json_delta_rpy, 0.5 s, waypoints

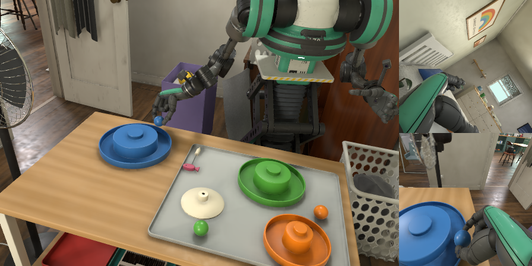R 234 -527 65, 38 -34 -86, -67 -74 0, 19, tips 15 22 124, 15 69 126, 7 44 68, -10 42 60, -22 41 54. L 411 87 259, 46 -87 17, -88 -47 -4, 96, tips 15 12 123, 21 -106 124, 4 -106 125, -13 -107 122, -28 -104 102. Base. Camera 1243 -466 655, -84 7 -54, 4 100 7

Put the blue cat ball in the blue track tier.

{"right": {"position": {"x": 9.6, "y": -10.0, "z": -19.9}, "grip": 0.04, "thumb": {"thumb_x": 0.1, "thumb_y": 5.2, "thumb_z": -0.9}, "index": {"index_x": 0.6, "index_y": -5.1, "index_z": -1.0}, "middle": {"middle_x": 0.0, "middle_y": 0.2, "middle_z": -0.5}, "ring": {"ring_x": 0.0, "ring_y": 0.0, "ring_z": 0.1}, "little": {"little_x": 0.2, "little_y": 0.0, "little_z": 0.0}}, "left": {"position": {"x": -0.1, "y": 0.0, "z": 0.0}}}
